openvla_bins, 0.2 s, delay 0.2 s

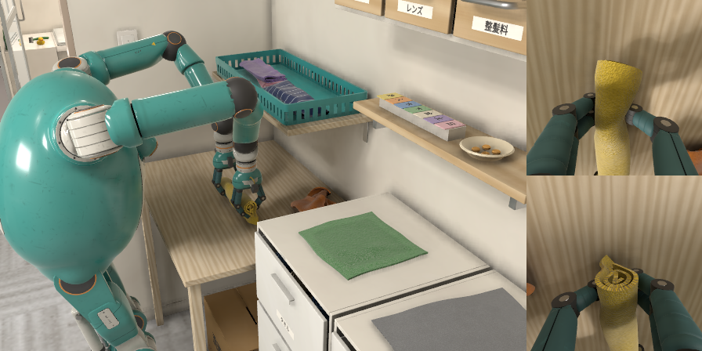R -43 108 1675, 4 88 47, -92 21 -32, 3, tips 0 -10 143, 12 10 145, -12 12 146. L -110 51 1801, 6 91 42, 92 -22 34, 8, tips 0 12 144, 12 -12 146, -12 -12 146. Base. Camera 868, -3 -90 -43

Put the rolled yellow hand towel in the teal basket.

122 107 114 130 130 124 0 128 128 128 128 127 128 128 128 128 123 107 114 130 130 124 0 128 128 128 128 128 128 128 128 128 128 128 128
